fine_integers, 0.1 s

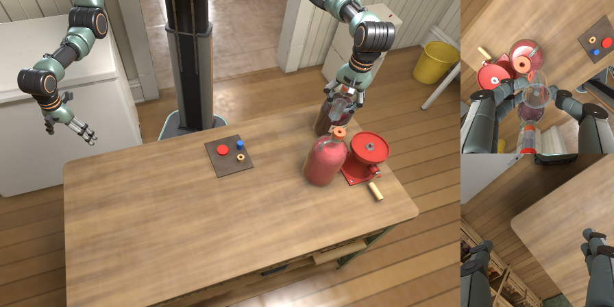R 613 -198 989, 0 0 -100, 0 100 0, 126, tips 0 -75 146, 12 74 147, -12 74 147. L 431 637 1152, 0 -2 -100, -23 -97 2, 28, tips 0 24 145, 12 -21 146, -12 -22 147. Base. Camera 1136 420 1824, -56 -8 -82, -20 98 4
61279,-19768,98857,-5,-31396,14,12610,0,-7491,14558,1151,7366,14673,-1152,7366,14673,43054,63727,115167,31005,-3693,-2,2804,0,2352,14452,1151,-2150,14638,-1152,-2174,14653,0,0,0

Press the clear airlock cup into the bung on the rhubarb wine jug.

61302,-19766,98857,-5,-31389,27,12610,0,-7487,14559,1152,7361,14675,-1151,7361,14675,43230,66533,115765,31216,-3719,-13,1324,0,-498,13202,1152,200,13688,-1151,275,13702,-5,2,-2
